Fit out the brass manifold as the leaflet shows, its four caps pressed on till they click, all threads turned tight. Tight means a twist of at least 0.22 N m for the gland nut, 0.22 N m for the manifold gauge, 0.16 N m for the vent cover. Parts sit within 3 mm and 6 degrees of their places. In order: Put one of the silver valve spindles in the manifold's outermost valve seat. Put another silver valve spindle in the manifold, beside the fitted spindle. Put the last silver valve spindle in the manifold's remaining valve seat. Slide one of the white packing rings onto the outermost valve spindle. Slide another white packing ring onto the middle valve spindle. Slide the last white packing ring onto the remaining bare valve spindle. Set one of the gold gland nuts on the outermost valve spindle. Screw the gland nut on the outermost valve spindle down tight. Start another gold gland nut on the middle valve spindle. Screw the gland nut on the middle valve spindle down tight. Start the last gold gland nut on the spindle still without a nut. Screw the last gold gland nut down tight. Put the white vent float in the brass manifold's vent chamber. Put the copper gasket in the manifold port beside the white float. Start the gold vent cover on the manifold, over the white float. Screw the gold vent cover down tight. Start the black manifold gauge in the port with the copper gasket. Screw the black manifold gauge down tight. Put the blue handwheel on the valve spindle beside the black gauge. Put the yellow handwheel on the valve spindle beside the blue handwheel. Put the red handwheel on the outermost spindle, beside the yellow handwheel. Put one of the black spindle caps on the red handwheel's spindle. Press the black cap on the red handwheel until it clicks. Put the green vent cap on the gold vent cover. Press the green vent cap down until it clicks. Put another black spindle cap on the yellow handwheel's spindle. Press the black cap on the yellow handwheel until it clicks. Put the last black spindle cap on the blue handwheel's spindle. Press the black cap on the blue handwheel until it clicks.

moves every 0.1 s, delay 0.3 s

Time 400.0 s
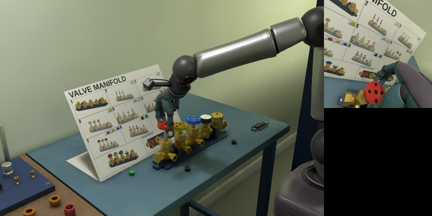C522 R503614509500600500464500593046t515515624i524576625m507577625r490542556l478542551e599533472

R502503501
R502505500
R501506500
R501506500
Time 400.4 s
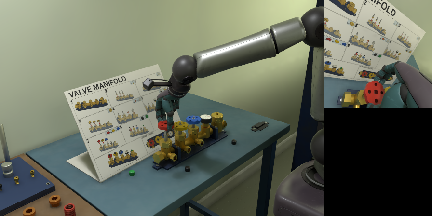C522 R503614510500600500466500594046t515515624i524576625m507577625r490542556l478542551e598533472

R501506500
R502506500
R502506500
R502506500
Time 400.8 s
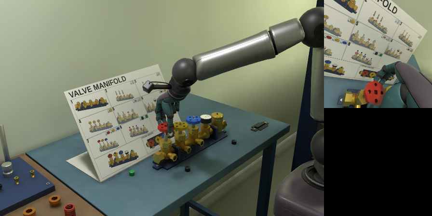C522 R503617510500600500465500594046t515515624i524576625m507577625r490542556l478542551e597533472

R502506500
R502506501
R502506501
R502505501
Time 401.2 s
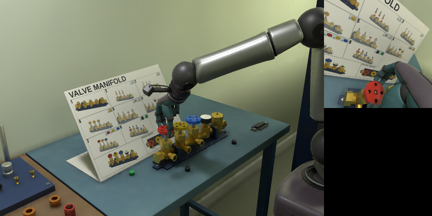C522 R503619509500600500466500594046t516515624i524576625m507577625r490542556l478542551e597533472

hold
R502499500
hold
hold
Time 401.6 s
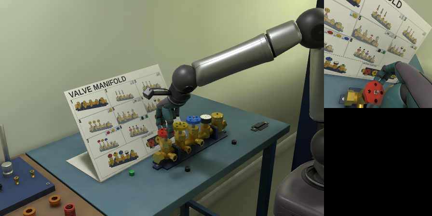C522 R503621510500600500465500594046t516515624i524576625m507577625r490542556l478542551e596533472

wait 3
Rt500514498i499493499m500494499r499501500
R502498501t500506500i499497500m500497500
R502496501t500499500i500501500m500501500r500499500
R502494501t500498500i500503500m500502500r501499500
R502487500t500496500i500504500m500505500
R502481499t499493500i500508500m500508500r500499502l500499501
R505478497500502501500t499495500r500499506l501498505
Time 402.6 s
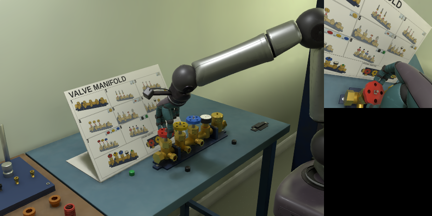C522 R503620510500600500466500594049t516513625i524577625m507578625r490542556l478542551e596533472

R510480494501505501500t499498500l500499504
R518485489502509501500i499501500l500499502
R526492485503512501500r500500502l501498503
R532501481503515501500r499500502
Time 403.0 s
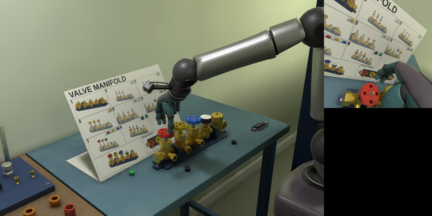C522 R504614509499600500467500594063t515507625i524585625m507585625r491540560l478540554e600532471

R533509478502516501500
R529519478501516500500r500500502l500500501
R524527480501515500500r500500502l500501501
R517538486499513499500
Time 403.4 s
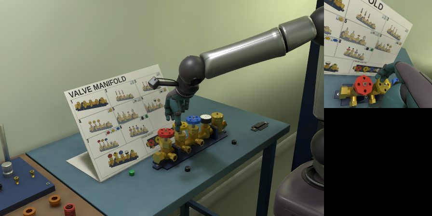C522 R512612504498600504481496598063t515507625i524586625m507586625r490540564l479538558e605531470

R511545491498512499500r500500501l500501501
R506547498497510499500
R502544501497508499500
R501536504497506500500
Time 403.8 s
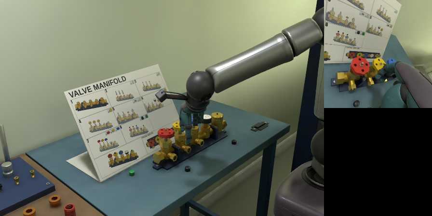C522 R520621498498600505497495600063t515507625i524586625m507586625r490540565l479539559e604531469

R500528504497505500500
R501516503
R501507501
hold
